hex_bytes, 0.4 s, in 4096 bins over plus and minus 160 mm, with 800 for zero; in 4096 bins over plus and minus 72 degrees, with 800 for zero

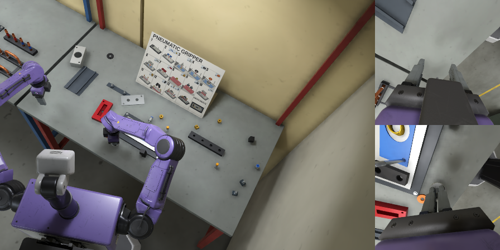R -152 1495 658, 0 100 0, 8 0 -100, 10. L -508 1464 861, 0 100 0, -6 0 -100, 65. Base. Camera 1547, 12 88 45, 99 -13 0

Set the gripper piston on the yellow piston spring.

80D7F972E800800800FF48008008008008008004F9800800800
